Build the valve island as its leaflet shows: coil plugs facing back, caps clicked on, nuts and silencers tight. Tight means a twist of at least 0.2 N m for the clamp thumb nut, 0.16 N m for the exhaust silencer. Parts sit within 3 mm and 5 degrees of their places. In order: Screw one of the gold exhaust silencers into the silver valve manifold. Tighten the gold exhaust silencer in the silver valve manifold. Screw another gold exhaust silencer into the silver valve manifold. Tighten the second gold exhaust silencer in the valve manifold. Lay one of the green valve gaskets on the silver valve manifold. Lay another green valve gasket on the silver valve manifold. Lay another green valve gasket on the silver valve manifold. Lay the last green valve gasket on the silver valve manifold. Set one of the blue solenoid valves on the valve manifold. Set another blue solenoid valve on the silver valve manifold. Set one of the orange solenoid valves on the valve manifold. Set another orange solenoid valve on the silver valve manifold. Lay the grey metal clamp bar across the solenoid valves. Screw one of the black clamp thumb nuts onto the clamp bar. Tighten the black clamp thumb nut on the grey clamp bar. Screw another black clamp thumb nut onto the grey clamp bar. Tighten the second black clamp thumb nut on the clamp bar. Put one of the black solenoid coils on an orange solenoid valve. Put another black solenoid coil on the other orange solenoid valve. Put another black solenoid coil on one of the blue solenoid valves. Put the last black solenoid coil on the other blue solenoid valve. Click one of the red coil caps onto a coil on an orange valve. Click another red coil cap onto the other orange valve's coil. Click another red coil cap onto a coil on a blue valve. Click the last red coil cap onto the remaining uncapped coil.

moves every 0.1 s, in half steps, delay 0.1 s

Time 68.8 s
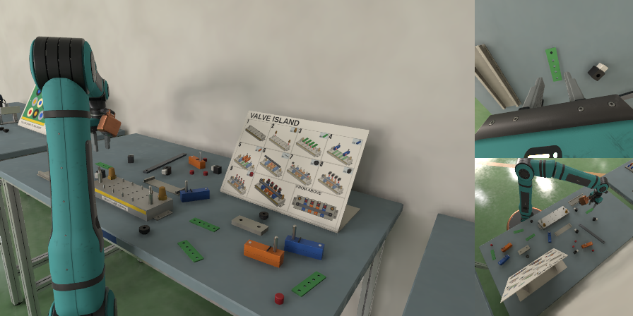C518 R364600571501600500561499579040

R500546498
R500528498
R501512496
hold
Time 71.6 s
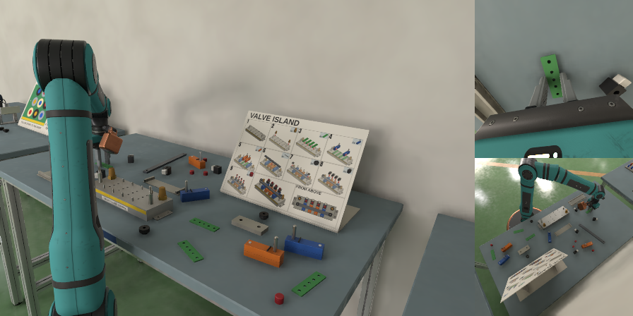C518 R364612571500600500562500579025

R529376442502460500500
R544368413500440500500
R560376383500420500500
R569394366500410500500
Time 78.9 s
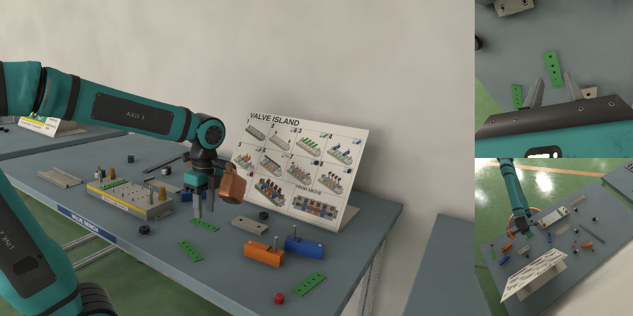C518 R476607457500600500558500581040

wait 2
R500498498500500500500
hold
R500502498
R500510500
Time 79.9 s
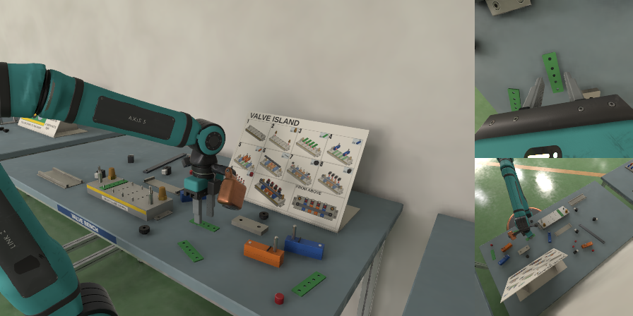C518 R476612457500600500559500581040

R500520498
R500510498
hold
hold
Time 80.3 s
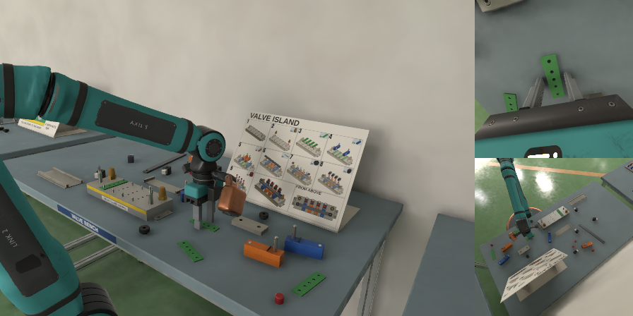C518 R476615457500600500559500581040

R498498500500500500474
hold
hold
hold
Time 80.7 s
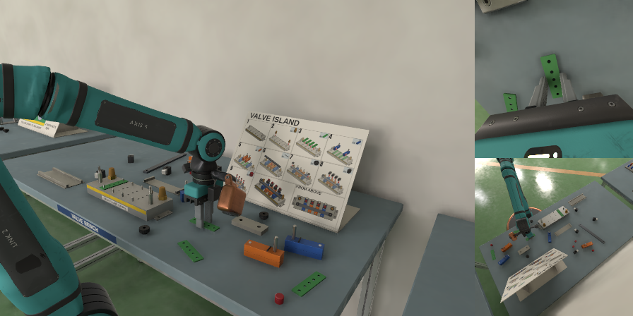C518 R476615457500600500559500581025

hold
hold
R500486498
R498470500500498500500
R489434504500492500500
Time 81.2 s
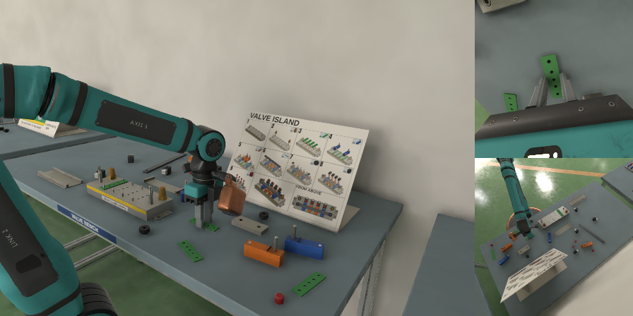C518 R476613457500600500559500581025

R473404513500482500500
R444378530500464500500
R414370545500446500500
R392382557502432500500
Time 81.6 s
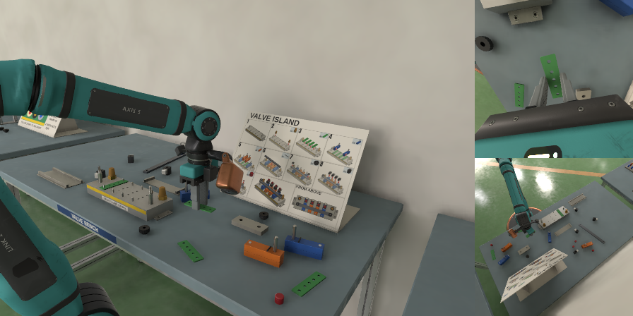C518 R469597461500600499545500589025

R383402562502424502500
R381430564502422502500
R381456564502420502500
R381476564502418502500
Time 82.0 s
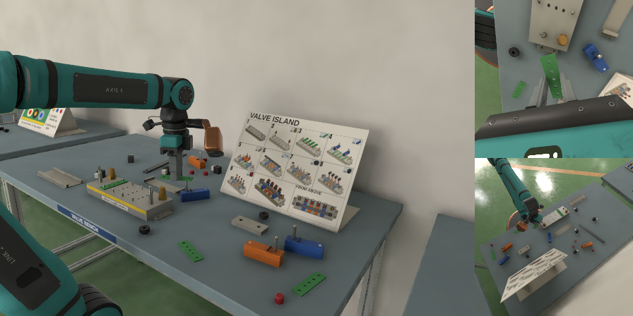C518 R451583472501600499504500600025

R381490564501418504500
R380496566501420504500
R380498567501420504500
R378500567502420502500
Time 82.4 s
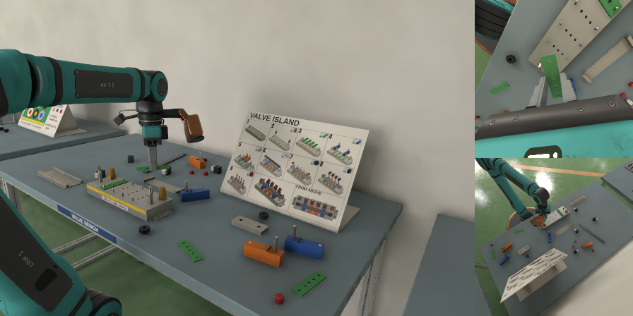C518 R432582482501600500460501592025

R380500567502422502500
R387500563502430502500
R401506553500440502500
R426524537500458502500
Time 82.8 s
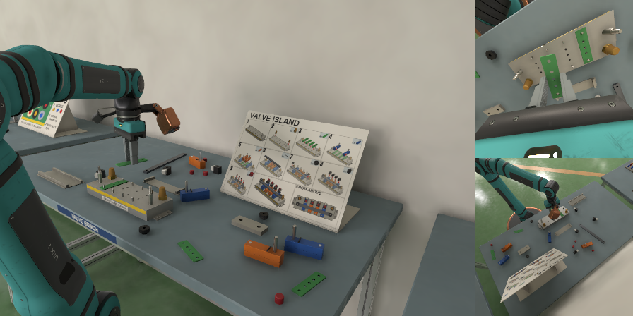C518 R414582492501600500428501569025

R453546524500472502500
R475570512
R489582506
R496580501
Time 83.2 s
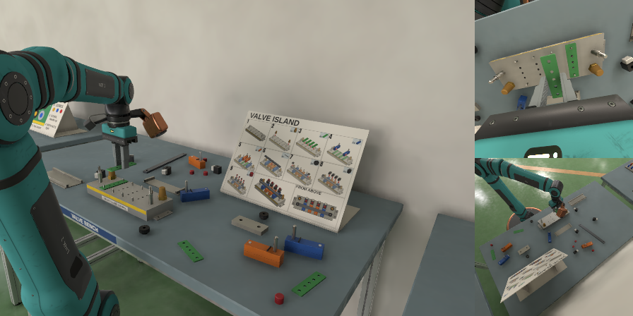C518 R408591496500600500420500560025

R498566500
R498544498
R500526498
hold
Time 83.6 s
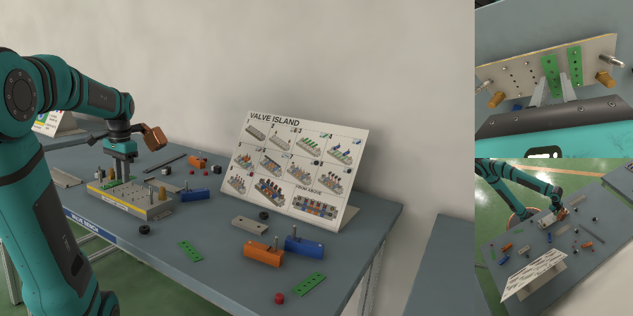C518 R408600496500600500420500560025

hold
R498500498
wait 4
R498502498
R498506498
